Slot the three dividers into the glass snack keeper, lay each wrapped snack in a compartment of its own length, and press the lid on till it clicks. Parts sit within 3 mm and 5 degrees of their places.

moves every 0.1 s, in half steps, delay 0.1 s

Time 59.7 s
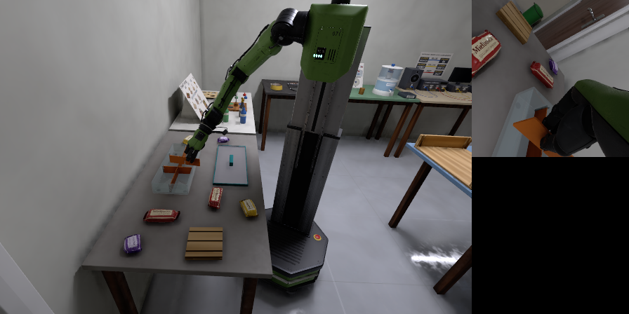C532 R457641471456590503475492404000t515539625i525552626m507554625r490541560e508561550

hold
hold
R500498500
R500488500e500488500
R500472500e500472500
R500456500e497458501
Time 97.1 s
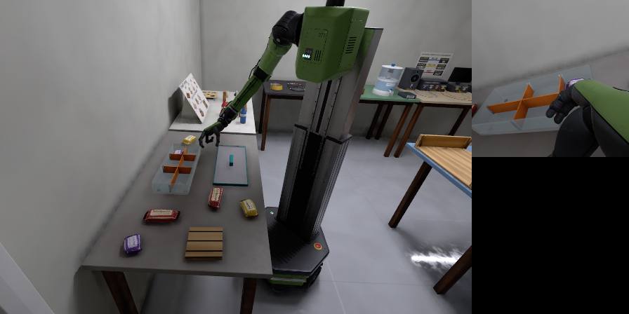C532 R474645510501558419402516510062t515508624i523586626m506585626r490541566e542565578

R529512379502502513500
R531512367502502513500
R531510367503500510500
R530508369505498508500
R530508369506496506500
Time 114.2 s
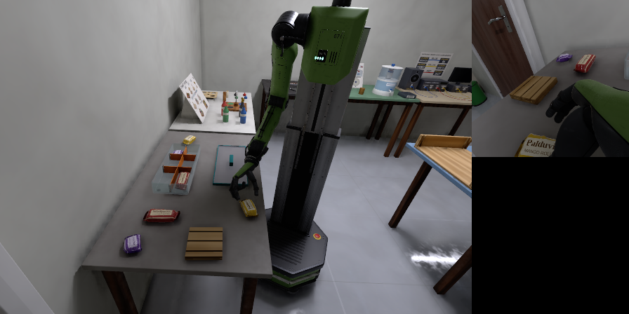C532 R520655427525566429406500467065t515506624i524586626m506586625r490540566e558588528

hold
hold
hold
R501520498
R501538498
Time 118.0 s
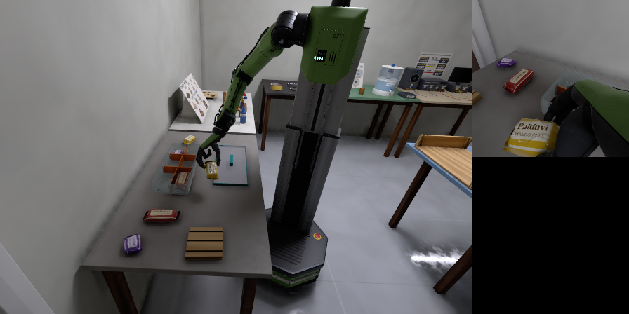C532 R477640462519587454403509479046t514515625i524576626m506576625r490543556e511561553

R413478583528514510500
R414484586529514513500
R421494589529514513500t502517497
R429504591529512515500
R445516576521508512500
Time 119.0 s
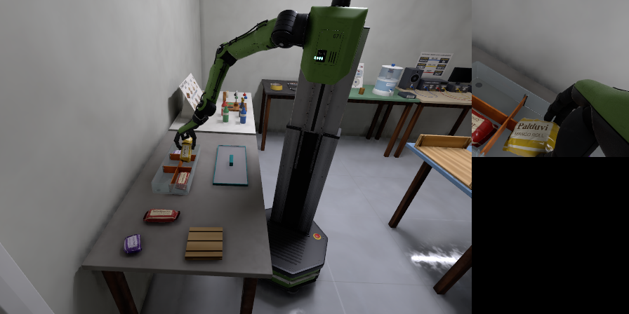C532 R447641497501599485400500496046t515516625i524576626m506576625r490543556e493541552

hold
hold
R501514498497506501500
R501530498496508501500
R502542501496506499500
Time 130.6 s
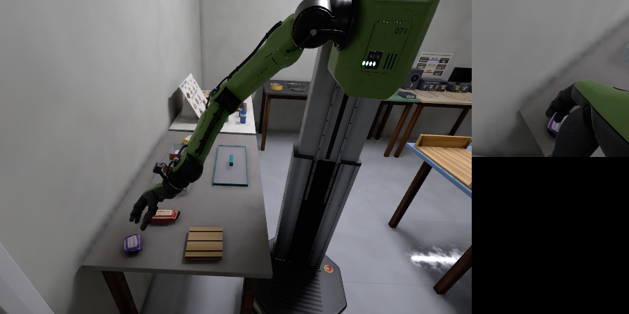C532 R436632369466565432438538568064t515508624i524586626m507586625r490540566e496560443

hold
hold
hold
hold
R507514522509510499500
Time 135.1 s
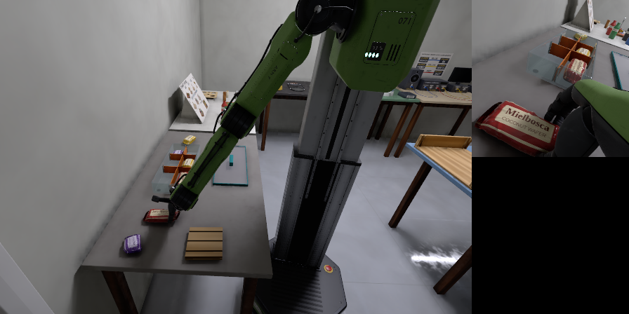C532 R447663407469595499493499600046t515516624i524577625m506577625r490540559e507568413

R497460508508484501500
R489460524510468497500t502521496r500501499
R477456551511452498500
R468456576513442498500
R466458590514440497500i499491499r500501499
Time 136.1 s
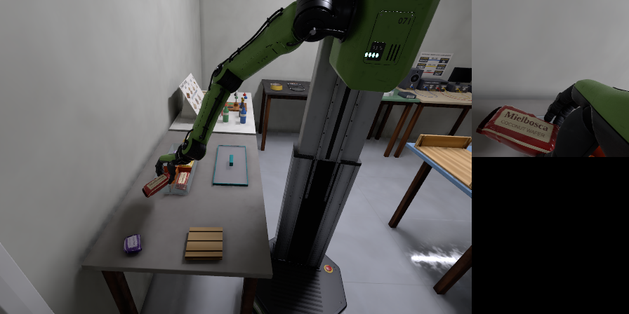C532 R435642440477597498422482560046t514516624i524576625m506577625r490543556e497547461

R475466606521448478500
R477472594521450476500
R483482577522450474500
R490498552516458478500
R496518524509472486500
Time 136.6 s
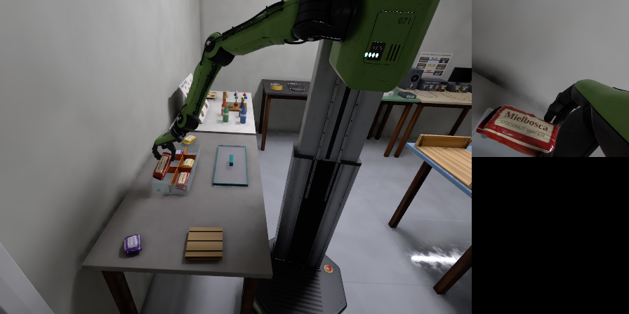C532 R430636465497599510401495514046t515516624i524576625m506577625r490543556e489525470

R501524504504486495500
hold
R501502498500500500500
hold
hold
R499508502492502497500
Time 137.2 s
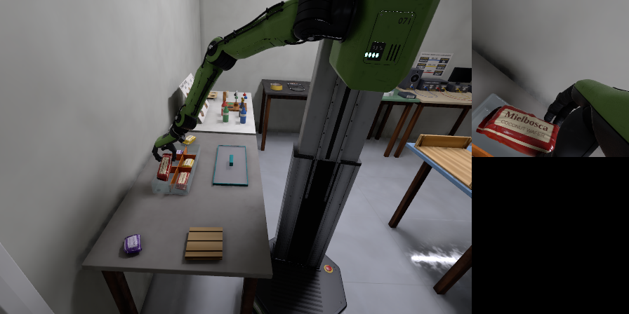C532 R430640467500599513400499504046t515516624i524576625m506577625r490543556e491529470

R499520504486504497500
R499532504486504497500
R497540501
R500544500496500501500
R500540500497500501500
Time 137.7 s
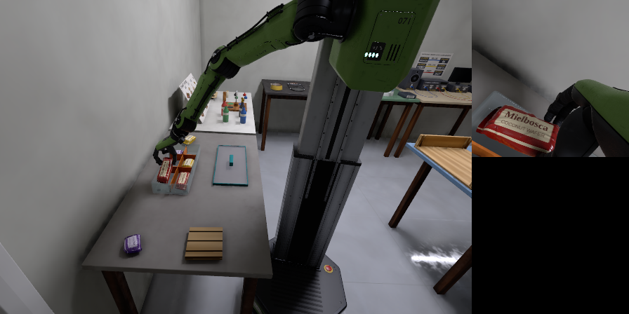C532 R430646467501600504400501506046t515516624i524576625m506577625r490543556e495537468

R498534499499500502500
R498526499
R500514500
R500504500t503521496
hold
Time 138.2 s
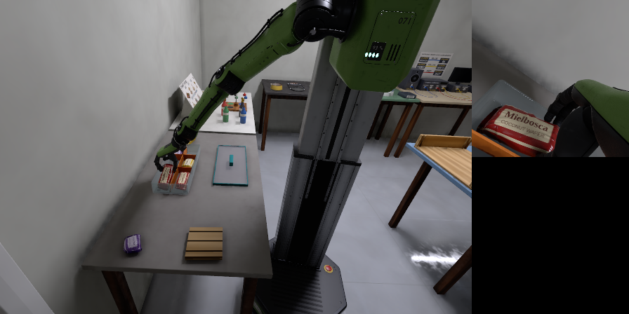C532 R430654467500600503400500506045t515516624i524576625m506576625r490543556e499548462

hold
Rt501511499i500495500m500495499
Rt499500500i500501500m500501500
Rt499499500i500502500m500502500
Rt499498500i500503500m500504500
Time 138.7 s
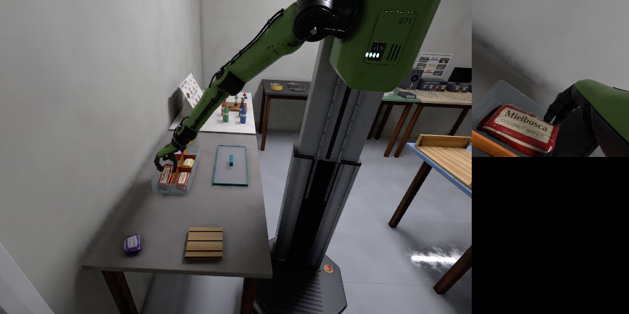C532 R429654467500600503400500506047t516514625i524576626m506575625r490543556e499549461

Rt499499500i500504500m500505501
Ri500503500m500505501
Ri500503500m500506501
R500502500i500503500m500507501
Ri500504500
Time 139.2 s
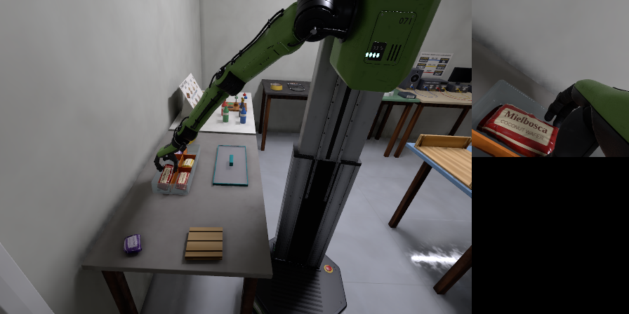C532 R429654467500600503400500506051t515511625i524578625m506576625r490543556e499549461

Rm501508501
Rm501509501
Ri500505500m501510501
hold
R511502504498498495500m501511501
R534502512495494490500
R555502520495492485500i500501500m500509501
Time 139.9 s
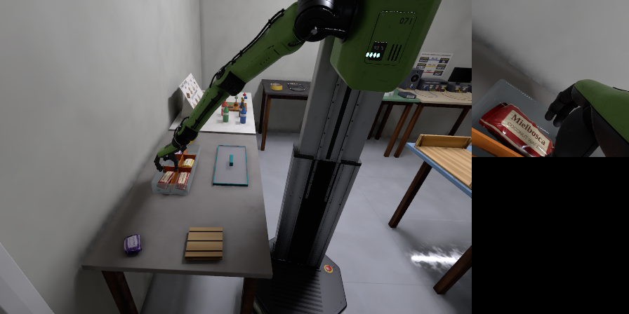C532 R430654467500600503400500506052t515511625i523579625m506578624r490543556e499549462

R568500524493494483500i500499500m499501501r500500501
R556500520492496487500t500501500i500498500m499495500r500498505
R531510509494496494500m500493500r500497506
R506516500496498499500r500498507
R494510498497500501500r500499505
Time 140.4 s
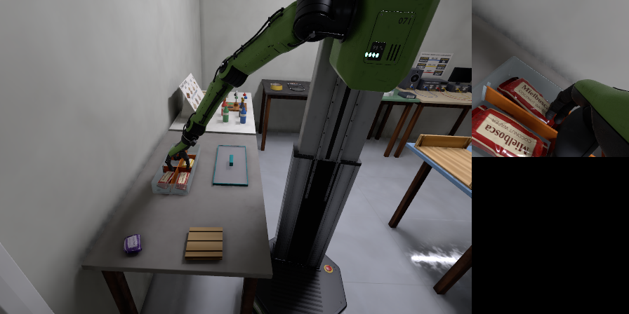C532 R443655471511599498401511501056t515512625i524582625m506584626r490542559e502544470

R490504498497500501500r500500504
R490502498497500501500
R491502497497500501500
R489502496497500501500
R491502497499500502500i501503501
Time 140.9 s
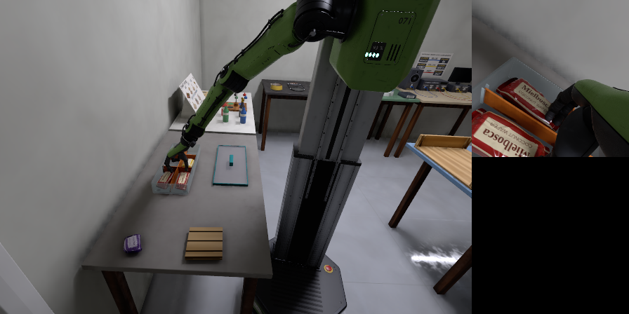C532 R441657471510599495400510500053t515512625i523579625m507581626r490540566e502548466

hold
Ri501504501
Ri501505500
hold
hold
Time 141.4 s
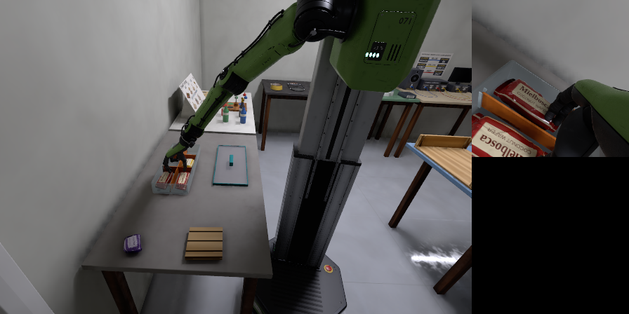C532 R439657471508600495400508500053t515512625i524579626m507581626r490540566e502549465

R501492498501500498500i500505500
R501482498503502497500
R492482482500502500500i500501500
R481492459495504502500i500498500
R472498443492504505500i500497500
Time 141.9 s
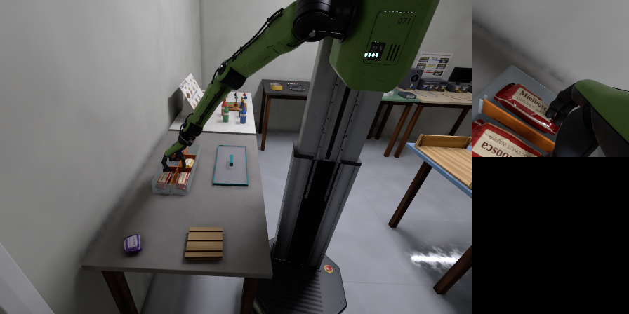C532 R438654468509599494400509501055t515512625i524584625m507581626r490540566e500545467

R469500440492504505500
R477506458492502505500
R490514481492502504500
R503516499
R506508500500500500500m500504500
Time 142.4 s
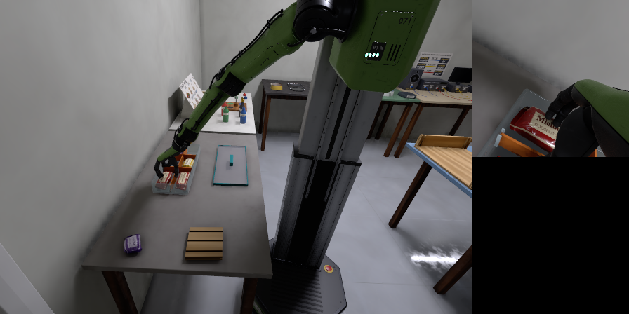C532 R433656457504599487400505503052t515512625i524581625m507577625r490540566e499549461

R506502500
R506500502503500499500m499504500
R508500501503500499500m499504500
R512500502503500499500
R509500503503500499500m500503501
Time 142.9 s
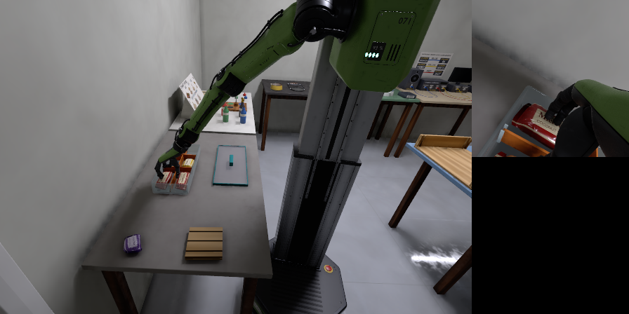C532 R434656457505599489400505503054t515512625i524581625m506582625r490540566e500550461

Rm500501501
Rm500500501
hold
Rm500499501
R502494501m500499500
R502486501501500498500
R498484499494500498500m500499500
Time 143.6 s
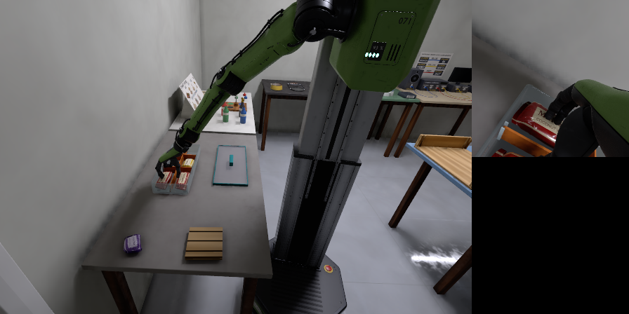C532 R434656458505599490400506503055t515512625i524581625m506582626r490540566e499548463

R494490500484498496500m500499500
R492504504482498498500
R497518501487498502500
R504518499
R508508501
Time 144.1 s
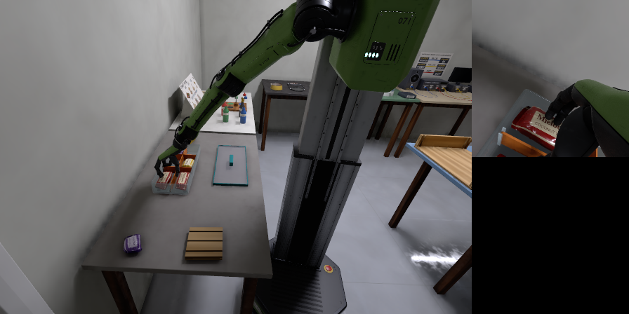C532 R433655458506598480400507501054t515512625i524581625m506581626r490540566e500551459

R512502502501500498500
R512502502501500496500
R510502502503500497500
R510502502
R510502502
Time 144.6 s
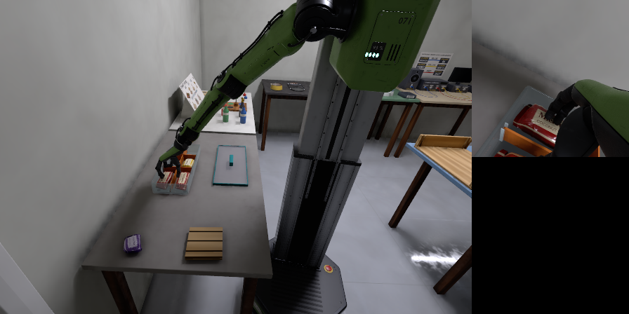C532 R434656458507598481400507501054t515512625i524581625m507582625r490540566e500551460

R508502501501500498500
hold
hold
R510502502501500498500m499498501
R512502502503500497500
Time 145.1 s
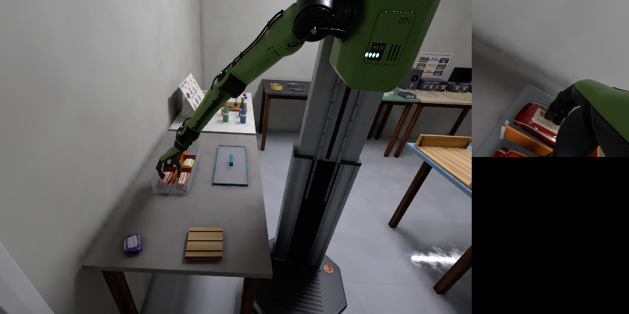C532 R435656458507598482400508501054t515512625i524581625m507582625r490540566e500551461

R512502502
hold
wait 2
R504502499m500499500
R501498498
R500478500499500496500
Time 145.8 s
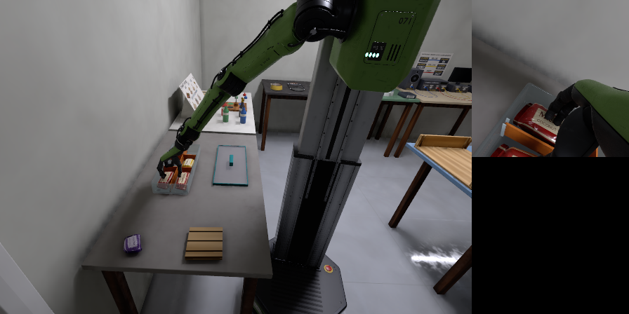C532 R436656458508598483400508501054t515512625i524581625m506581625r490540566e500550462

R500460500500500494500
R502466501m500501500
R503488499501500498500
R503498499
hold
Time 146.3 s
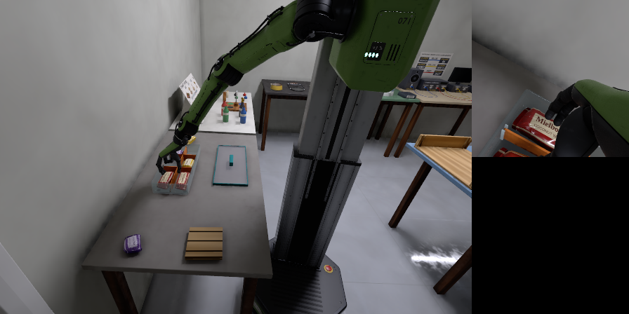C532 R436650458511598483401511501054t515512625i524581625m506580625r490540566e497542467

hold
R500488500508494501500t500496500i500504500m500505500
R499478497516488502500t500494500i500506500m500506500
R496476488531480509500t500495500
R495482477541474515500
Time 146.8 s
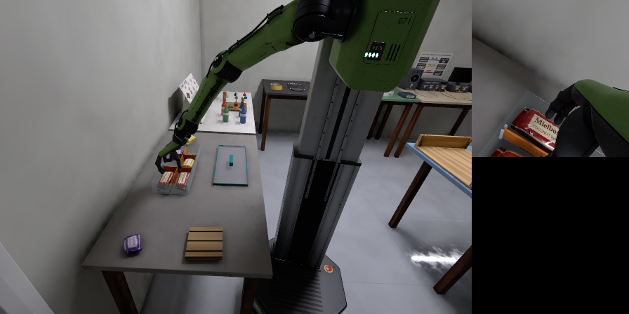C532 R436648458511599490401510497060t515509625i524584625m506585625r490540566e495538469

R493484466549470518500
R489484460552472521500
R488482451555476520500
R487478447555478518500
R488474438557482512500
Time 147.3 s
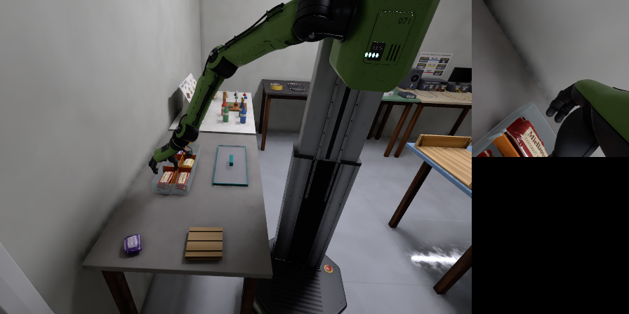C532 R432643451492594533403501476065t515507625i524587625m506587625r490540566e492536466

R486470431557486508500
R487464423553488500500
R488460421547492494500
R491464431537496492500
R495470449524498492500
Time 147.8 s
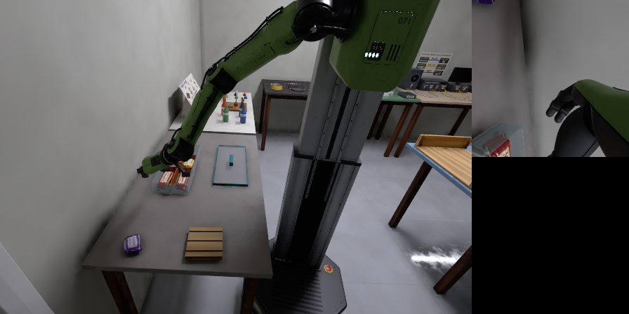C532 R428634433482568571407511466065t515507625i524587625m506587625r490540566e492547453

R498482471512498496500
hold
hold
hold
hold
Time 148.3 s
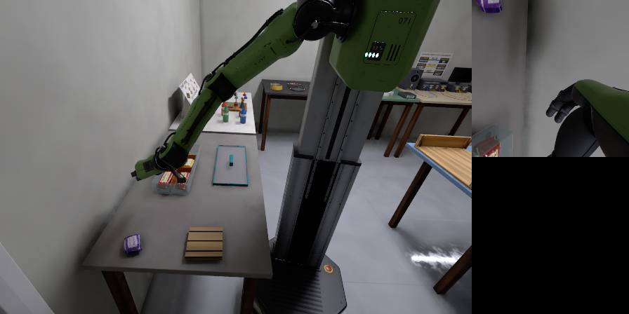C532 R428630427484560578408519467065t515507625i524587625m506587625r490540566e491550446

R500508500e500508500
R500522500e500524500
R500538500e501540498
R500550500e501548496
R501558498e504554495
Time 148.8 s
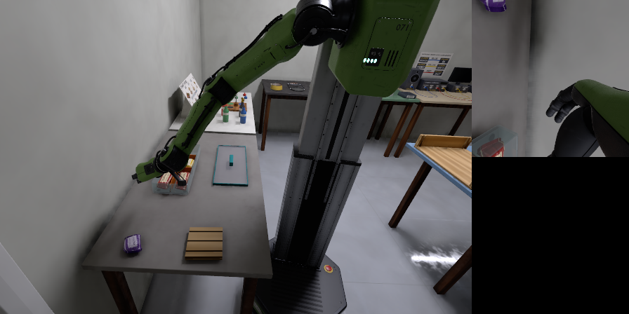C532 R428634427484560578408518466065t515507625i524587625m506587625r490540566e491554446

R501556498e504552495
R501550498502500501500e501548496
R500548500e501546498
R500546500e500546500
R500542500e499542504
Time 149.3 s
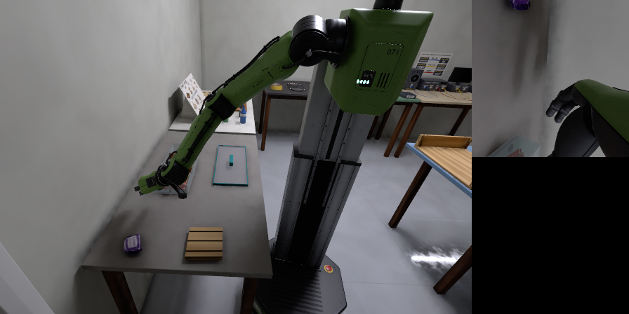C532 R428647427485560578408520467065t515507625i524587625m506587625r490540566e492568445

R501532498e495536507
hold
R502504501
hold
R502500501
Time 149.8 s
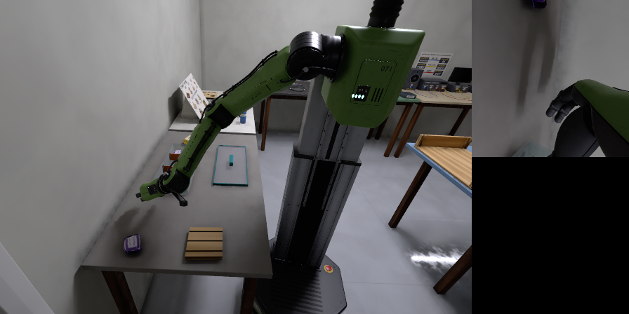C532 R428655427484560579408519467065t515507625i524587625m506587625r490540566e491575446

hold
R499500497
R496498475493498502500
R494496445487498502500
R492492410478498503500
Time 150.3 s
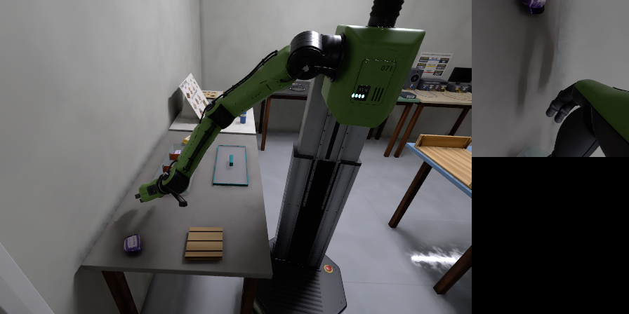C532 R427654423483562576408517465065t515507625i524587625m506587625r490540566e491575446

R490490386469498504500
R489488373465498502500
R491486371463498502500
R492486369461498501500
R492488376460498500500
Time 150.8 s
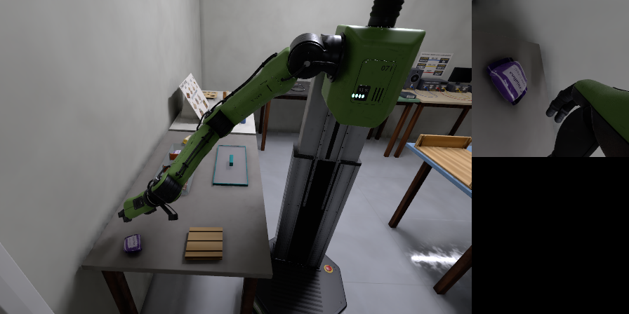C532 R424652392481581555408505461065t515507625i524587625m506587625r490540566e491579434

R495506409467498499500
R497526448474498497500
R499528478484500498500
hold
R500502500
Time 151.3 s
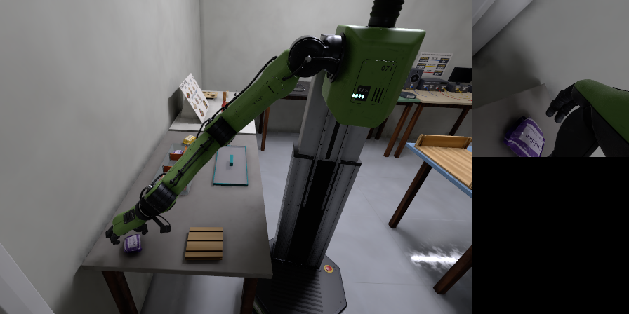C532 R423656374482592535408498460065t515507625i524587625m506587625r490540566e492582424

hold
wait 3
R499502502
hold
hold
hold
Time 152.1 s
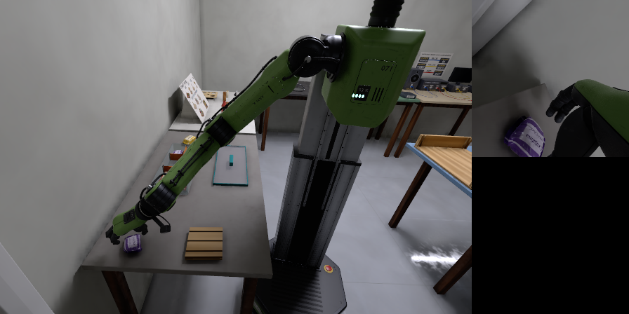C532 R423656374482592534408497460065t515507625i524587625m506587625r490540566e493582424

R498516499498498499500
R496534499495496496500
R498544499495496496500
R500538500495498496500
R500522500
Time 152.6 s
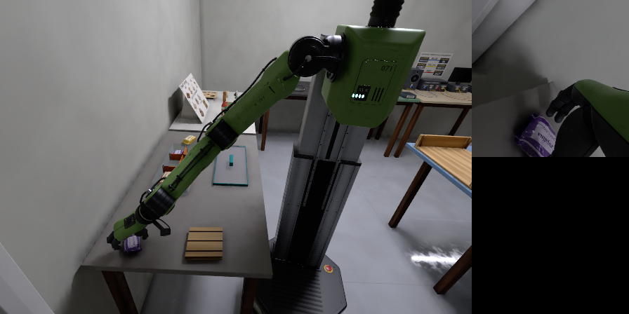C532 R423663374484594531409499458065t515507625i524587625m506587625r490540566e494584421

hold
R499500502
hold
Rt500504500i500496500m500496500
Rt500512500i500488500m500488500
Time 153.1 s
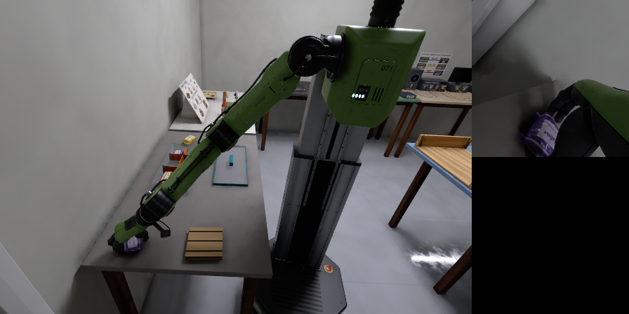C532 R423665374485594530409499458065t515507625i524587625m506587625r490540566e495584419

Ri500488500m500488500
Rt500511500i500488500m500488500
Rt500501500i499500500m500500499
Rt501507499i499499499m500499499r500500499
Rt501512498i499498499m500498498r500500497
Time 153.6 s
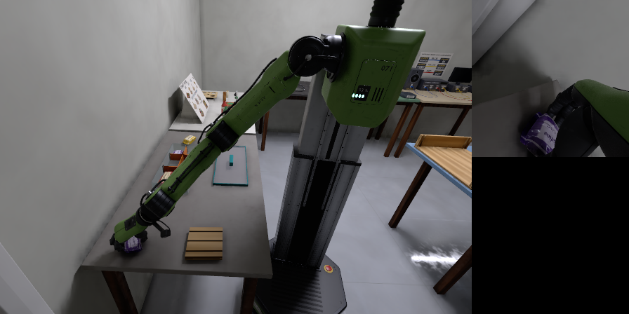C532 R423665374485594530409499458051t515512625i524578626m506578626r490540566e495584419

Rt501512498i500495499m500495499
Rt500512499i500493500m500493499r500500497
Rt500511499r500500497
hold
Ri499493499r500500497
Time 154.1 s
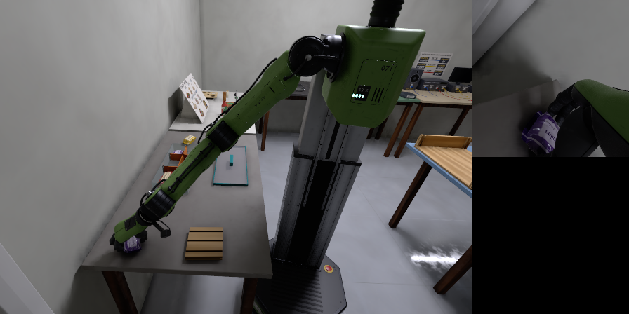C532 R423665374485594530409499458048t515515624i524578626m506578625r490540561e495584419

hold
R501496498r500501497
R500480500499500504500
R504462501500500506500
R522450499500498506500i499494499r500501499
R545448499500498506500
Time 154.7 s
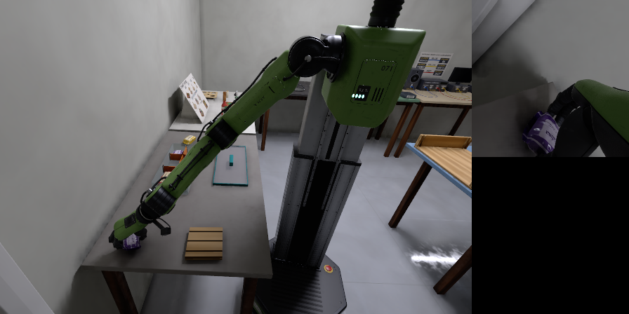C532 R423661374483594530409497458048t515514624i524578625m506577625r490541557e494583423

R577452500501496503500
R598456499503496499500r500501499
R611462500501494496500
R607466503502494494500
R588472504499496496500
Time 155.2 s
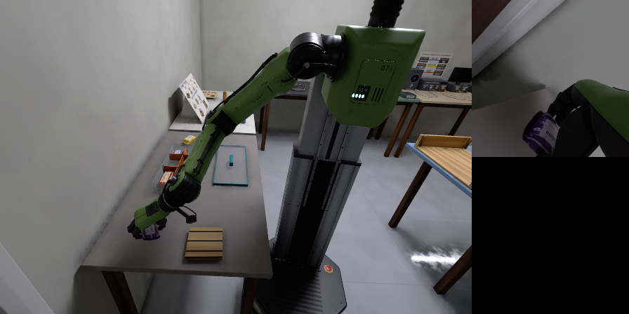C532 R442648374480593530411495454048t515515624i524578625m506577625r490543556e493580439

R563480502499498496500
R534492500
hold
hold
hold
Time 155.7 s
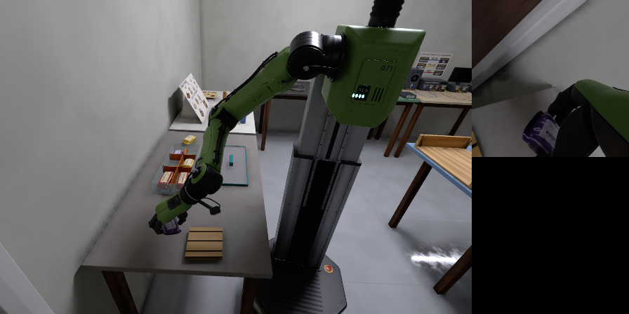C532 R456643375482594529412497452048t515515624i524578625m506577625r490543556e494579445

hold
hold
R503500499
hold
R501500498
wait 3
B493500507
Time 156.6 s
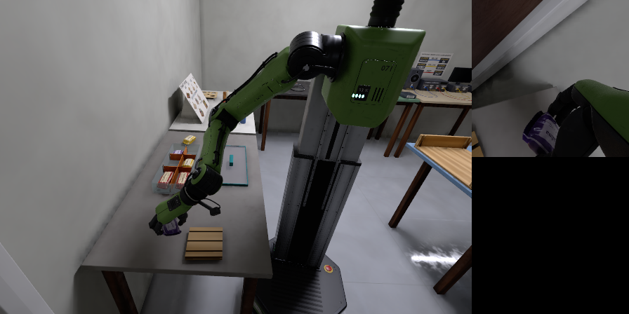C532 R456644374482594529412498452048t515515624i524578625m506577625r490543556e494579444

B481500518
B468499531
R504496506 B457498543
R503496503 B447498551
B439497557
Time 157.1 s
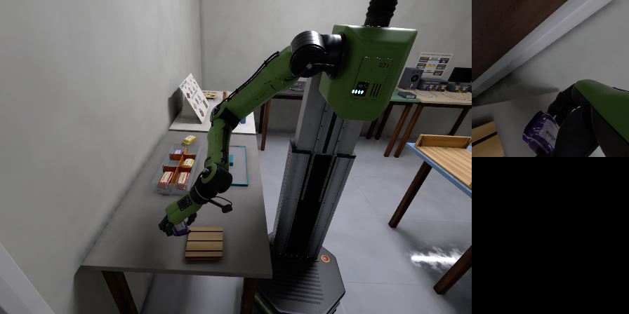C532 R465644375479594527417498444048t515515624i524578625m506577625r490543556e495579447

R500500500 B436496562
B436496563
B439497558
R501502498500500500500 B443497554
B451498548
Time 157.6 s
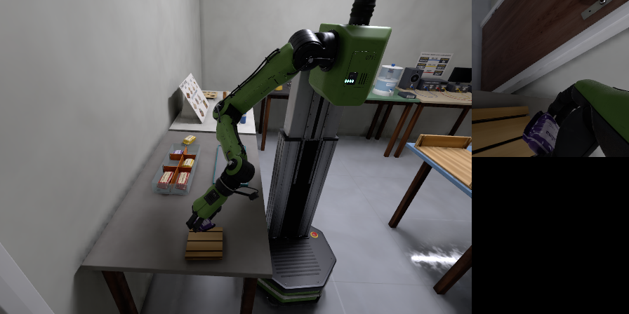C532 R482643379474594523430498428048t515515624i524578625m506577625r490543556e497580457

B462498537
R499502497 B475499524
R499502496 B488499511
R499502497 B497499498
B501499488
